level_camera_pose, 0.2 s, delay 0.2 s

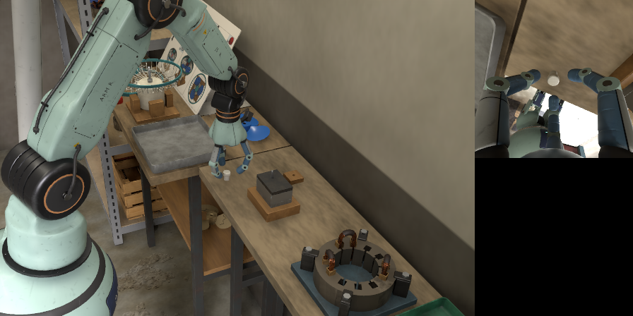R -13 771 1121, -1 100 0, 41 1 -91, 47, tips 0 -31 147, 28 16 147, -28 16 147. Base. Camera 1659, 1 55 83, 100 -2 0
R497693530499600500541501409047t500500500i500500500m500500500 B500500500

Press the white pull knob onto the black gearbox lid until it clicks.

R497696530499600500541501409034t500507500i495497500m506497500
